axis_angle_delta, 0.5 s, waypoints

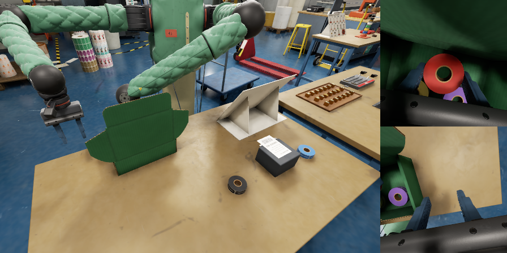R 784 -420 159, 16 7 -98, 42 -91 0, 50. L 746 -197 67, 30 15 -94, 43 -90 -1, 67. Base. Camera 1326 -65 611, -78 9 -62, 10 99 1

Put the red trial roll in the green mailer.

right position: 0.0 0.0 0.0
left position: -0.1 0.0 -4.6; rotation: -0.17 -0.55 -0.82 0.6; gripper: 8.2
base: 0.0 0.0 0.0
